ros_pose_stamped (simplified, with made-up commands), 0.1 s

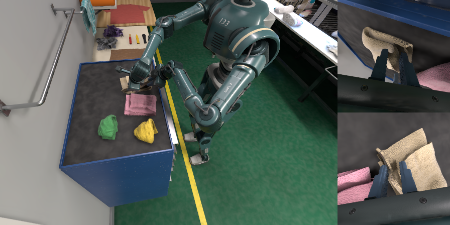R 549 41 1002, 32 -45 -83, -17 -89 41, 22. L 440 24 1005, 52 -44 -73, 25 90 -37, 22. Base. Camera 494 732 1639, -15 -60 -79, -98 18 4
right_pose: {position: {x: 0.5492, y: 0.0412, z: 1.0019}, orientation: {x: 0.956, y: -0.047, z: 0.180, w: 0.225}}
right_gripper: {position: 0.0218}
left_pose: {position: {x: 0.4397, y: 0.0240, z: 1.0054}, orientation: {x: 0.063, y: 0.929, z: -0.217, w: 0.294}}
left_gripper: {position: 0.0216}
base: {forward: 0.0000, left: 0.0000, turn_left: 0.000}

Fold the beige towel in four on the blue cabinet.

right_pose: {position: {x: 0.5496, y: 0.0520, z: 1.0096}, orientation: {x: 0.961, y: -0.044, z: 0.180, w: 0.205}}
left_pose: {position: {x: 0.4397, y: 0.0373, z: 1.0104}, orientation: {x: 0.060, y: 0.933, z: -0.195, w: 0.295}}
